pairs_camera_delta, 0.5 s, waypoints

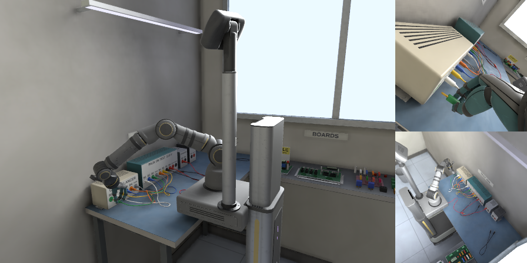R -372 325 1200, -13 96 26, 55 -14 82, 6, tips 10 29 105, 19 47 106, 3 47 106. Base. Camera 625, -2 -98 -22

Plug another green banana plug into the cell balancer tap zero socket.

position x=-10 y=-2 z=+6 rotation rx=+1.7 ry=+1.2 rz=+2.7 grip=-6 thumb thumb_x=+4 thumb_y=+18 thumb_z=-6 index index_x=-2 index_y=-12 index_z=-5 middle middle_x=+1 middle_y=-8 middle_z=-4 | base forward=+0 left=+0 turn_left=+0.0
